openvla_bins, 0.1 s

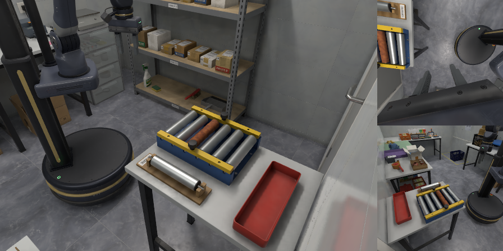R -228 -285 931, -1 80 60, -98 -14 16, 50. Base. Camera 1430, 1 -79 -61

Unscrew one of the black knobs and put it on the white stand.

135 126 139 128 147 142 115 128 128 128
